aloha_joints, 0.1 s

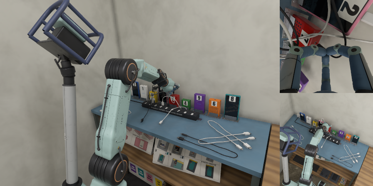R joints -11 5 98 -32 13 40, 649 93 131, 80 6 -59, 59 -6 80, 1, tips 0 -9 131, 8 3 134, -9 3 133. Torso joints 69. Base. Camera -293 -459 527, 69 64 -34, 65 -75 -11
[-0.191, 0.081, 1.707, -0.566, 0.220, 0.693, 0.01, 0.000, -0.009, 0.131, 0.008, 0.003, 0.134, -0.009, 0.003, 0.133, 0.069, 0.000, 0.000, 0.000]

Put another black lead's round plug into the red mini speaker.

[-0.184, 0.091, 1.699, -0.545, 0.216, 0.670, 0.00, 0.000, -0.009, 0.132, 0.002, 0.001, 0.130, -0.003, 0.002, 0.130, 0.069, 0.000, 0.000, 0.000]
